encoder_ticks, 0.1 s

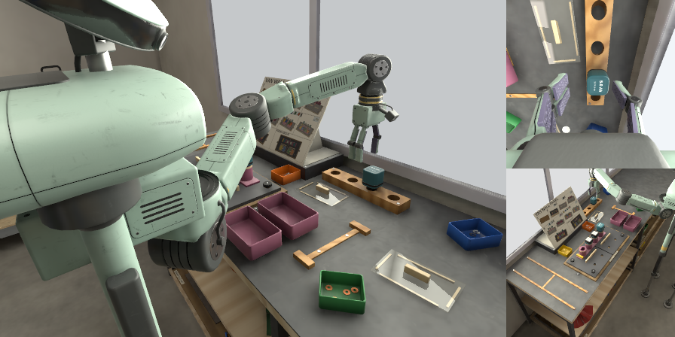R joints -42 111 87 63 72 103 67, 831 88 152, -1 1 -100, 100 -1 -1, 74. Torso joints 583. Base. Camera 96 -447 514, 48 77 -42, 83 -55 -7
1572,3311,3036,2765,2872,3216,2808,74,583,0,0,2048

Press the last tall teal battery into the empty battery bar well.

1615,3304,3046,2736,2881,3208,2800,74,583,0,0,2048
